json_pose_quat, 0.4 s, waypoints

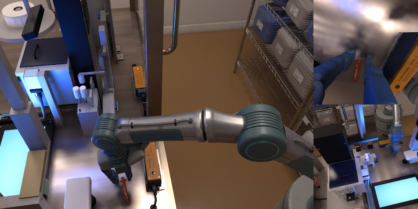R 690 -200 16, -12 -1 -99, -99 -7 12, 28. Camera 660 264 848, -10 -67 -73, -99 14 0
{"arm": {"position": [0.690, -0.200, 0.016], "rotation": [0.047, 0.730, -0.680, -0.041], "gripper": 0.028}}

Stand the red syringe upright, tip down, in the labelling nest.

{"arm": {"position": [0.690, -0.199, 0.011]}}
